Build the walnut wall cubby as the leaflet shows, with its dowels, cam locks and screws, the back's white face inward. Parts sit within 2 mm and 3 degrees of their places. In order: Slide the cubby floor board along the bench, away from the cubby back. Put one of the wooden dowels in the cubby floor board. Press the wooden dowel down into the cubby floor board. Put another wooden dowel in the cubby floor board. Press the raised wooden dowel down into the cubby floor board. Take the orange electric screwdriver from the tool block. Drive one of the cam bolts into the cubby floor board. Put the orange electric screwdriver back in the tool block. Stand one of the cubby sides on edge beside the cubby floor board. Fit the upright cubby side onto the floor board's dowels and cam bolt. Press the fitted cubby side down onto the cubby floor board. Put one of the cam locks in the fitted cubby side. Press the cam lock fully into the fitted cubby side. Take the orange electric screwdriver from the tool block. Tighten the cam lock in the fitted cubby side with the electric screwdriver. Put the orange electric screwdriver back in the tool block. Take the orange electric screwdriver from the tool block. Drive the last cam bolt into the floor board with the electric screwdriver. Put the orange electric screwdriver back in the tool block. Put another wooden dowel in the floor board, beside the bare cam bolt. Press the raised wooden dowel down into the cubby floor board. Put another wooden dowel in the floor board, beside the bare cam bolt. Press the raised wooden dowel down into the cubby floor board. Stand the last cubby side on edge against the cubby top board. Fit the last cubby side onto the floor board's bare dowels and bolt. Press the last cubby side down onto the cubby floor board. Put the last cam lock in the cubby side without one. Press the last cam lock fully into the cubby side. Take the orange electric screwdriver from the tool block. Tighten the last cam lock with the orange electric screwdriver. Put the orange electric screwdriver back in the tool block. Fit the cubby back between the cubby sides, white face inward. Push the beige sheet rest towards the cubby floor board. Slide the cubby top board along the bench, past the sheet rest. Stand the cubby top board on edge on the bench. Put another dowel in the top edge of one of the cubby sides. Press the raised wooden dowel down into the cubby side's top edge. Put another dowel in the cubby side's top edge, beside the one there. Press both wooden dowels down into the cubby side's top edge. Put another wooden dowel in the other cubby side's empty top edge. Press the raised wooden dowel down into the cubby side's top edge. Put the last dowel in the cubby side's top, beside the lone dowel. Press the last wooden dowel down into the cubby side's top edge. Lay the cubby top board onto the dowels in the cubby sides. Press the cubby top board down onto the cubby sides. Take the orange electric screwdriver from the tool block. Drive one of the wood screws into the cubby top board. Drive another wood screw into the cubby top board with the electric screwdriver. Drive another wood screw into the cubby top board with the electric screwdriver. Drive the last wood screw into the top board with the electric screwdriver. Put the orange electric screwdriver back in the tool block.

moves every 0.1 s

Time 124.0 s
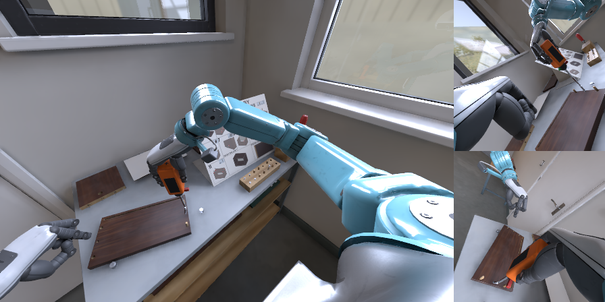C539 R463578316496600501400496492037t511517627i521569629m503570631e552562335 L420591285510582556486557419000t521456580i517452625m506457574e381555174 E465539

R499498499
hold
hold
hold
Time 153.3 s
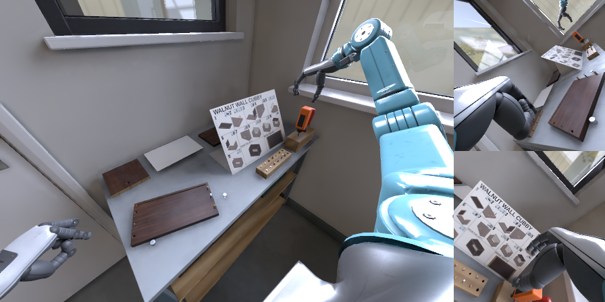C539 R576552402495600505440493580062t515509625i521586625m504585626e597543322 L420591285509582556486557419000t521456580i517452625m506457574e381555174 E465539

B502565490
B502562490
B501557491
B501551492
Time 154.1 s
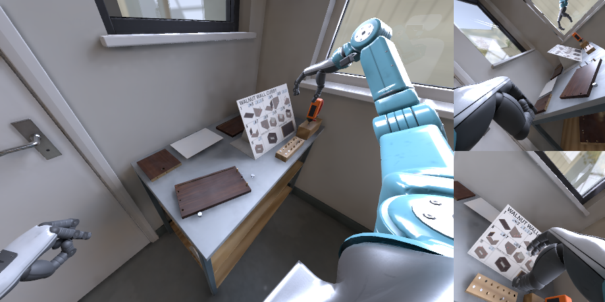C539 R577552402495600505440493580062t515509625i521586625m504585626e597543322 L420591285510582556486557419000t521456580i517452625m506457574e381555174 E465539

B504505499
B512510497
B522520494
B530529492
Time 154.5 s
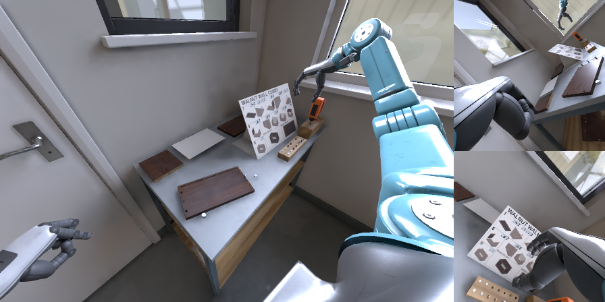C540 R576552402494600505440493580062t515509625i521586625m504585626e594543322 L420590285509582556486557419000t521456580i517452625m506457574e378555175 E465539

B537536490
B543540489
B546542488
B546543488
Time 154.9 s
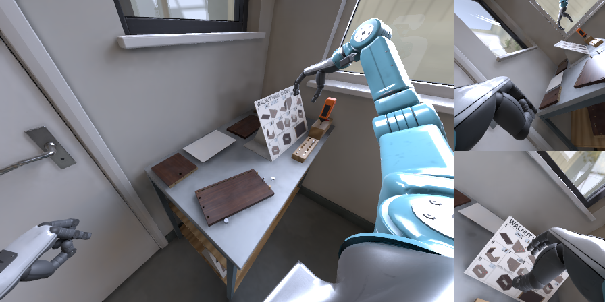C539 R576552402495600505440493580062t515509625i521586625m504585626e597543322 L420591285509582556486557419000t521456580i517452625m506457574e381555174 E465539

B544541488
B539537489
B533531491
B526524493
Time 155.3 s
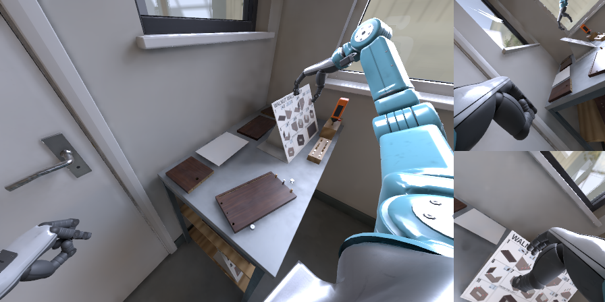C540 R577552402495600505440493580062t515509625i521586625m504585626e598543322 L420591285510582556486557419000t521456580i517452625m506457574e381555174 E465539

B517516495
B507507498
hold
hold
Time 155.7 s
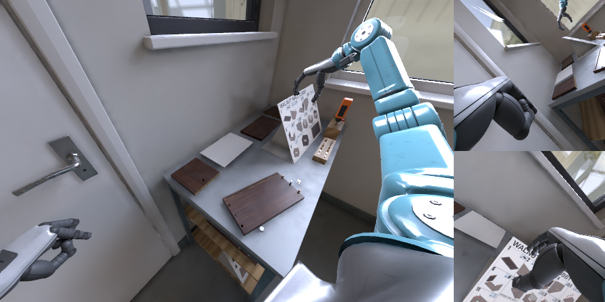C539 R576552402495600505440493580062t515509625i521586625m504585626e597543322 L420591285510582556486557419000t521456580i517452625m506457574e381555174 E465539

hold
hold
hold
hold
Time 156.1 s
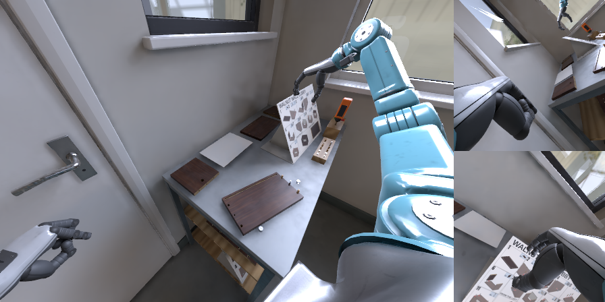C539 R576552402495600505440493580062t515509625i521586625m504585626e597543322 L420591285510582556486557419000t521456580i517452625m506457574e381555174 E465539

hold
Rt513507501i501508499m500503500
Rt540526495i502523495m500520501
Rt553551480i504541485m500543495
Rt540568462i505546475m500551485
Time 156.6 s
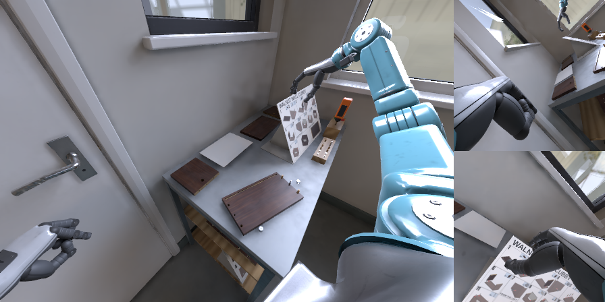C539 R576552402495600505440493580062t543523624i522602623m504598627e597543322 L420591285510582556486557419000t521456580i517452625m506457574e381555174 E465539

Rt501571454m501541481
Rt486547467i502515487m501522486
Rt485523484i501505495m500509492
Rt494504498i497493507m500498501
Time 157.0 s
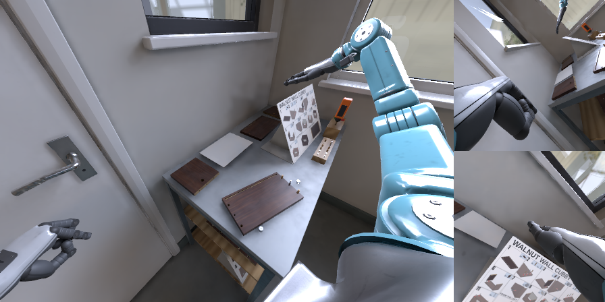C539 R576552402495600505440493580029t560601575i526642599m504648608e597543322 L420591285510582556486557419000t521456580i517452625m506457574e381555174 E465539

Rt497488508i491465525m499460518
Rt490473513i490432529m500413504
Rt480461509i495420516m502407467
Rt468455496i500441502m503441449
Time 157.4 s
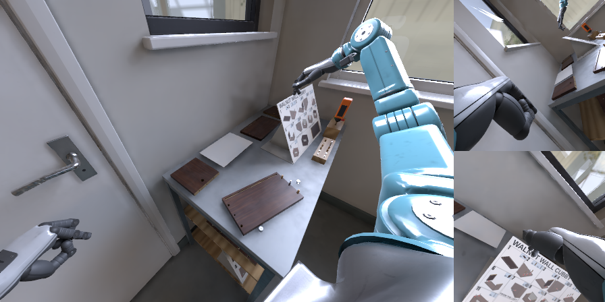C539 R576552402495600505440493580000t551584587i516593627m504580621e597543322 L420591285510582556486557419000t521456580i517452625m506457574e381555174 E465539

Rt474467494i501471496
Rt485483495i500490497
Rt493494498i500497499
R499500500t497498498 L500500501
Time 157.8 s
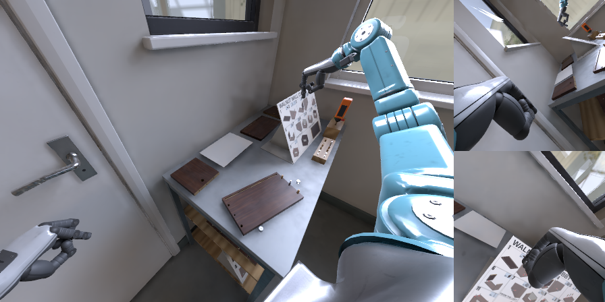C539 R576552402495600505440493580000t523546582i517549625m506543574e597543322 L420591285510582556486557419000t521456580i517452625m506457574e381555174 E465539

R492504499499501500500i500499500 L502503509500499498500
R483508499499502500500t499499499 L505507519499497495500
R471514498498504501500 L507512532498495491500
R461518497497506501500 L509515542497494488500
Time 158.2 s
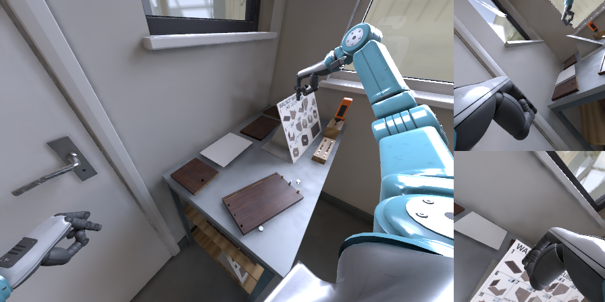C539 R570555401495600503443494582000t521545580i517548625m507543574e598545322 L422593293513582555493556418000t521456580i517452625m506457574e380560182 E465539

R455521497496507501500 L511517548497493486500
R452522497496507501500 L512517551497492486500
R451522496496507501500 L513518551497491486500
R452522496496506501500 L513518551497491485500e519525547
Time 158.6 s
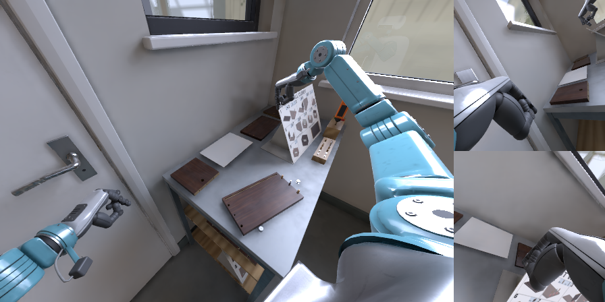C539 R550564399494600498452499588000t521545580i517548625m507543574e594550324 L427601313524581553514552415000t521456580i517452625m506457574e384572203 E465539

R452523496496506502500 L512518551498492485500e522522546
R452522497496507502500 L512518552498492486500e526520545
R452522497497507501500 L512518551497492486500
R452522496497507501500 L512518551497492486500
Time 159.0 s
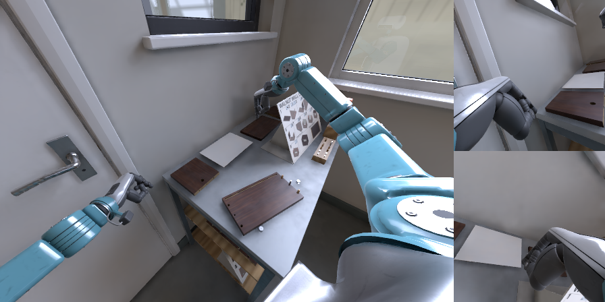C540 R530573397492599493461503592000t521545580i517548625m507543574e585556328 L433608335535577553533543416000t521456580i517452625m506457574e394579222 E465539

R452523496496507501500 L511519549498492486500
R452522496496507501500 L511519546498492487500
R452522496496506501500 L508520534498494491500
R453524496497506501500 L505521519499496495500
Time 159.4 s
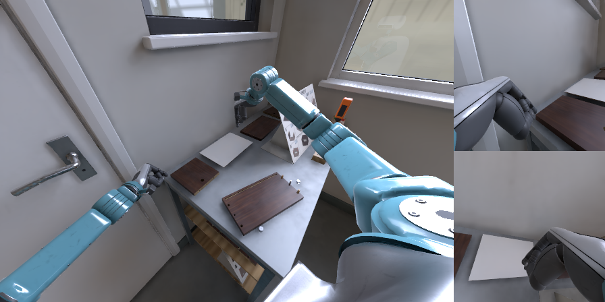C540 R509583395490599488470508595000t521545580i517548625m507543574e571562332 L438616353544572554548532419000t521456580i517452625m506457574e409583238 E465539

R454526496497507501500 L501518508
R455527496497507501500 L500512503
R457529497497506501500e466508501 L499506501
R458532497497506501500e466508500
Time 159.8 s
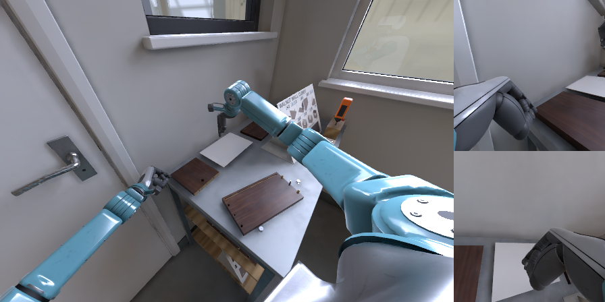C539 R492593394487598484478513597000t521545580i517548625m507543574e556566334 L438621356544571555550531419000t521456580i517452625m506457574e413586239 E465539

R459534497497506501500
R460536497497506501500
R464534497498505501500
R468533497498504500500
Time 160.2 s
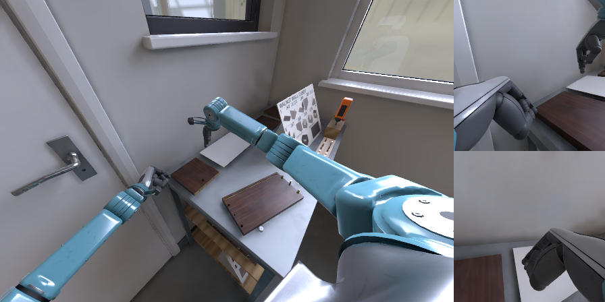C540 R475607392485597481486517597000t521545580i517548625m507543574e541570332 L438622356544571555550532420000t521456580i517452625m506457574e413586239 E465539

R478529498499503500500
R488525499
R496518499
R499511500
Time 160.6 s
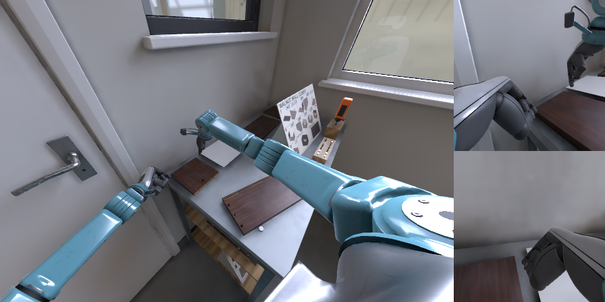C539 R467620391484597480489519598000t521545580i517548625m507543574e533572329 L438622356544571555550532420000t521456580i517452625m506457574e413586239 E465539

R500506500
hold
hold
hold
hold
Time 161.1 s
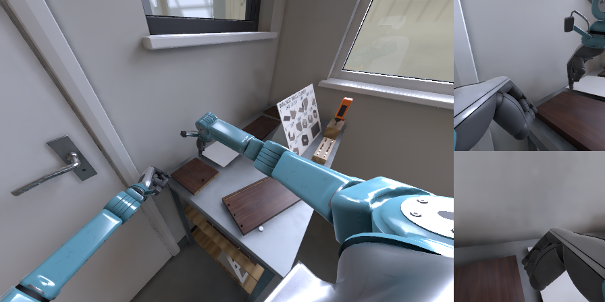C539 R467621391484597480489518598000t521545580i517548625m507543574e533573329 L438622356544571555550532420000t521456580i517452625m506457574e413586239 E465539

R501506501 L501506500
R501512501 L502513500
R500515499 L503515502
R499512498 L503512503
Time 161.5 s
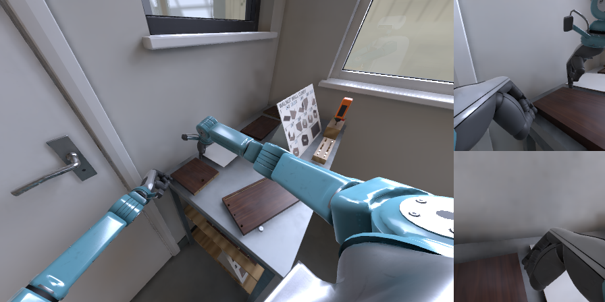C539 R467626391484597480489519598000t521545580i517548625m507543574e533574328 L439626356544571555550531420000t521456580i517452625m506457574e416588240 E465539

R498507496 L504507505
R496503495 L504503506
R495501494 L505500506
R495500494 L506499505
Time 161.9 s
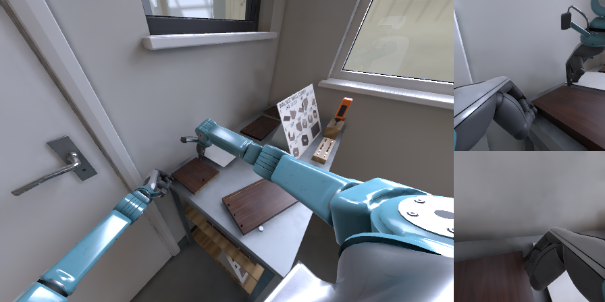C539 R466627390484597481490518598000t521545580i517551625m507543574e533575328 L439628358543571555551531420000t521456580i518455624m506457574e418588242 E465539

R495496494499500501500 L506495504
R496491495i501495499 L507489503i499496501
R498484495i501494498 L508481501i499494502e493493501
R500478494i501493498 L508475499i499492503
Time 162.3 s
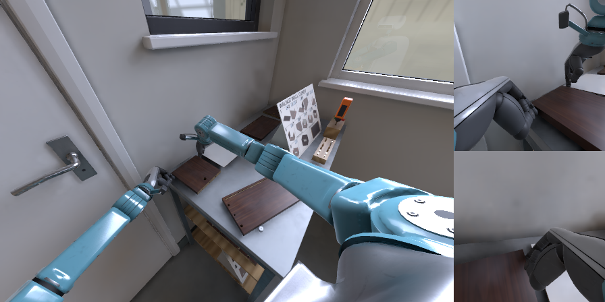C539 R467622389484597480490518598000t521545580i516556627m507543574e534575328 L441623358543571555551531420000t521456580i518457622m506457574e417586242 E465539

R503474492i501491498 L509472497i498491503
R505473490i502489497 L511472495i499491503
R507474489e515494505 L514472494
R508475487i502488497e516494505 L516472492i499493502
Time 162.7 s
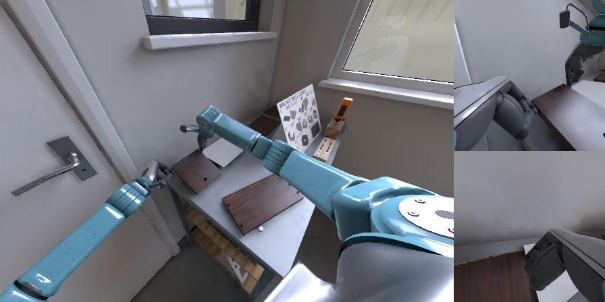C539 R470611386484597481491518598000t521545580i516556627m507543574e540573330 L444612355543572555551531420000t521456580i518455623m506457574e412584240 E465539

R510476485i502487496 L518474491
R511478483499499500500i502486496 L520476490
R513481482i503486495 L521478489
R515483481i503484495 L523480487
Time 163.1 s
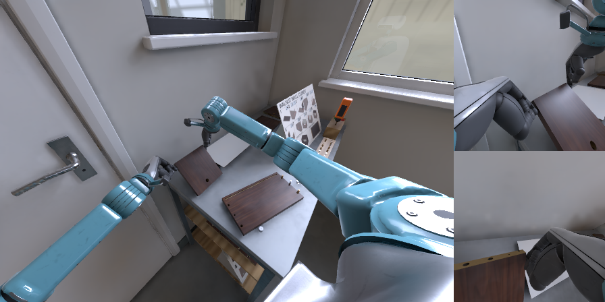C539 R477602381484597481491517598000t521545580i517552626m507543574e548572332 L450603350543572555551531420000t521457580i518456623m506457574e410584238 E465539

R515485480i503482493 L525483486i498489503e501502499
R515487479i502483493 L526485486i498488504e502502500
R516489477 L527488485i498487504e504504500
R516492476 L529491485e507507500
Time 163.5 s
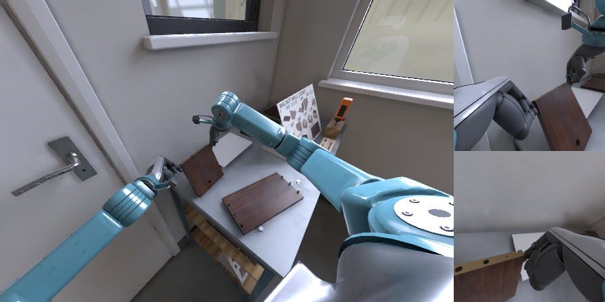C539 R486597375484597482492517598000t521545580i524550626m507543574e557572331 L458598343543571555551532420000t521456580i518456623m506457574e410585237 E465539

R514495476i496484493 L529495486e509508501
R512498477i496484493 L527498488i498487504e510508501
R509501480i497483493 L523501491i498487504e509507501
R505503483i501481492 L518503493500501499500
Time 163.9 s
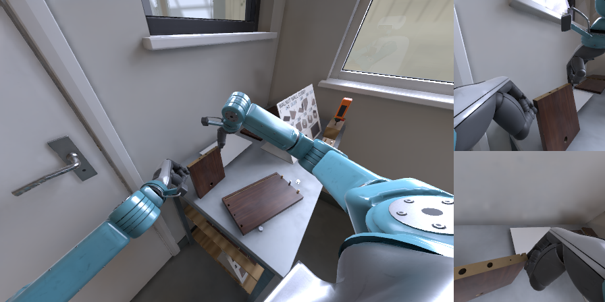C539 R493595369484597482492517598000t521544580i517550625m507543574e566572330 L466596337543571556551532420000t521456580i517452625m506457574e412588236 E465539

R500503488 L513504497i498489503
Ri504483493
R494503493
hold
Li499491502
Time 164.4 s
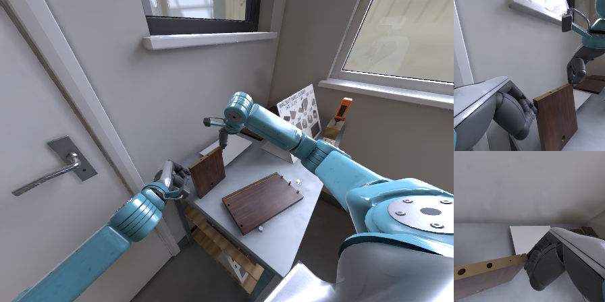C539 R494595368484597481491517598000t521544580i517549625m507543574e568572330 L467595336543571556551532420000t521456580i517451625m506457574e412589236 E465539

hold
Ri504483493 Li498489503
Li499491503
Li498486503
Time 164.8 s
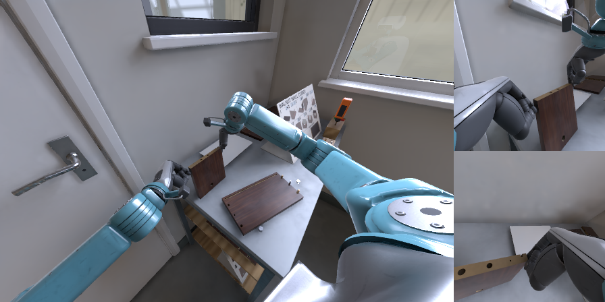C539 R494595368484597481491518598000t521544580i517549625m507543574e568572330 L467595336543571556551532420000t521456580i517451625m506457574e412589236 E465539

Ri504482492 Li498489503
Li499492502
Ri505482492 L508504503i499495501
Ri505481491 Li499494501
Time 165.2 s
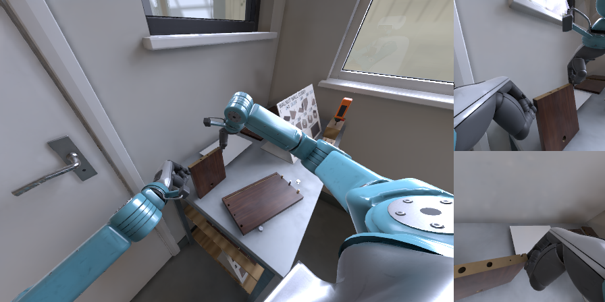C539 R494596368484597481491518598000t521544580i517549625m507543574e568572330 L467595337543571556551532420000t521456580i517450625m506457574e412589236 E465539

Li499494502
Li499495502
R494503493 L509505502
R496503491i505481491 L511505500i499495501
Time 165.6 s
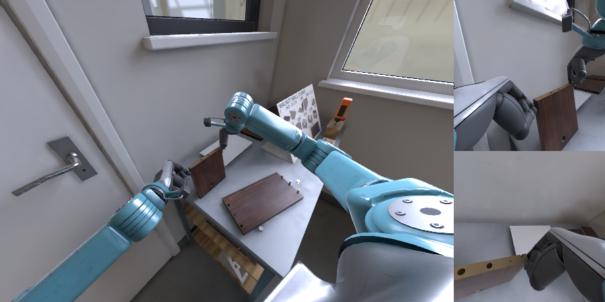C539 R495596368484597481491518598000t521544580i517549625m507543574e568572330 L467595336543571556551532420000t521456580i517452625m506457574e412589236 E465539

R498503489i505480491 L512505498
R498503489 L513505498
R498503489 L512505498
R498503489i505482492 L512505498i499491502
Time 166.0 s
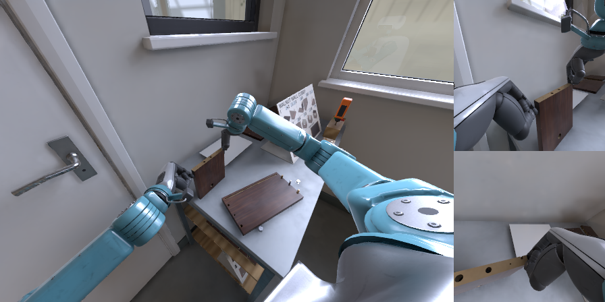C539 R497596366484597481491517598000t521544580i517547624m507543574e570572329 L469595334543570556551532420000t521457580i518456623m506457574e413590236 E465539

R499502490 L510505497i498488503
R499501493 L507504496
R500500496i504483492 L504503496i498487503
R501500498i505484492 L502503495i498489503
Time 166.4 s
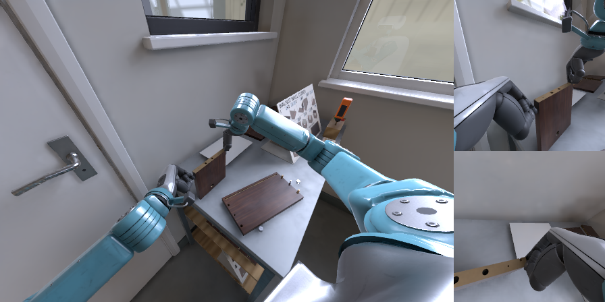C539 R498595365484597480490518598000t521544580i518543623m507543574e573572328 L471595332544570556551532420000t521456580i517452625m506457574e413591235 E465539

R502497500i505485492 L501499495i498489503
R502491500i504487493 L501493496
R501485500i502493497 L501486498i499495501e496492505
R500481500i502493496 L501481499i500499500e496489508
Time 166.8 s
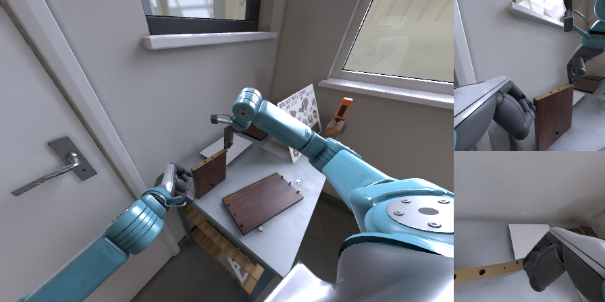C540 R499592366484597480490519598000t521543580i519538621m507543574e573571329 L471593330544571555551532420000t521456580i516444627m506457574e412590235 E465539

R500483500i503493496 L501483500i500501500
R500491500i500497499 L500490500i500502499
Ri499504502 L500497500i501506498
Ri499506503 Li501504499
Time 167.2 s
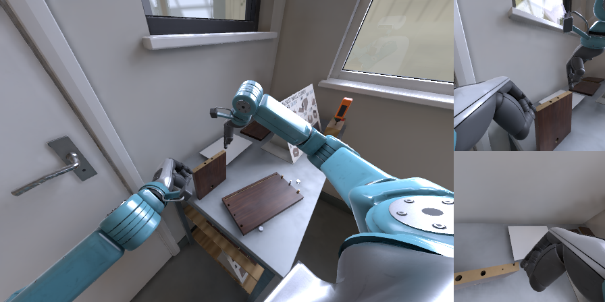C539 R499588365484597480490519598000t521544580i519540621m507543574e572569330 L471588330544571555550532420000t521456580i517449625m506457574e412588236 E465539

Ri499504502 Li501506499
Ri499504502
Ri499504502 Li500502499
hold
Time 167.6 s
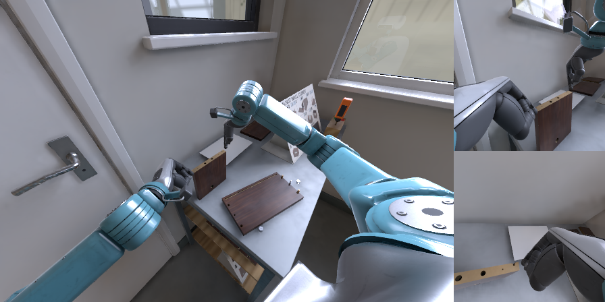C539 R499588366484597480490519598000t521544580i518546624m507543574e572569330 L471588330544571555550532420000t521456580i518454624m506457574e412588236 E465539

Ri500503501 Li500498501
Li500498501
hold
hold
Rt500500502i499502501
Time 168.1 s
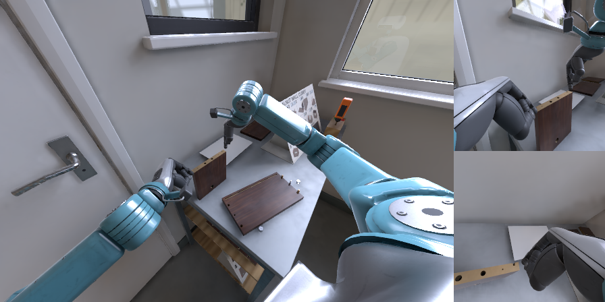C539 R499588366484597480490519598000t521544580i518548625m507543574e572569330 L471588330544571555550532420000t521456580i518452624m506457574e412588236 E465539

Rt499499516i498515504m499501510
Rt497483536i500535504m498508529
Rt495455540i501548500m498535546
Rt496450526i504542496m498555538
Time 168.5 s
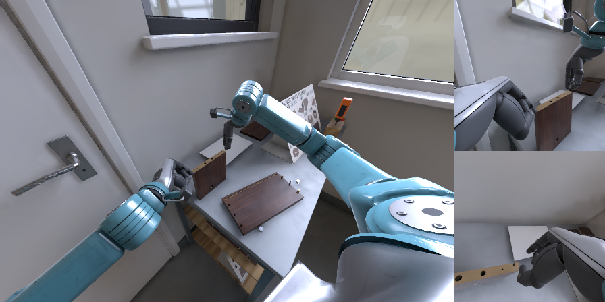C539 R499588366484597480490519598024t518528616i517582629m504552606e572569330 L471588330544571555550532420000t521456580i518452625m506457574e412588236 E465539

Rt497460507i505524495m500551520
Rm500531503
Rt500493498m500513499
Ri500501500
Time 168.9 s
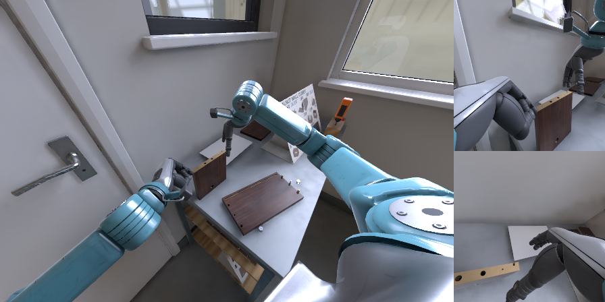C539 R499588366484597480490519598096t515489623i521606624m504605625e572569330 L471588330544571555550532420000t521456580i518452625m506457574e412588236 E465539

Rm500502500
Rt500499500
R500499500t500508501i500493501m500496500 L499500499
R498495498501497500500t500514501i500488501m500490500 L492500497498500502500
